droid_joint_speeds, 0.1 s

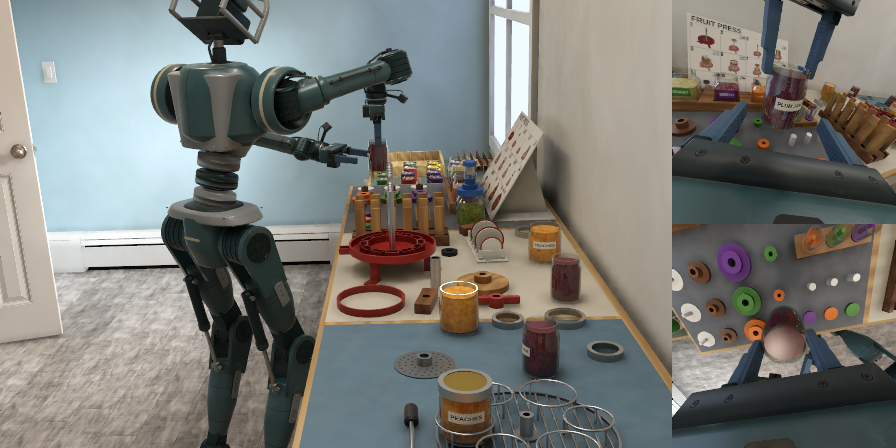R joints 106 36 -110 90 -77 81 103, 506 -179 227, -1 0 -100, -79 -61 1, 60. L joints 60 24 -91 87 17 13 -135, 487 -121 172, 24 -97 -8, -97 -24 0, 98. Torso joints 462. Base. Camera -1518 -1698 699, 73 62 -28, 63 -77 -5

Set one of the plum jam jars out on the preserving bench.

[-0.04, -0.22, 0.03, 0.03, -0.01, -0.05, 0.25, 0.55, 0.03, -0.16, -0.01, -0.17, -0.02, 0.01, 0.05, 0.11, 0.000, 0.000, 0.000, 0.00]
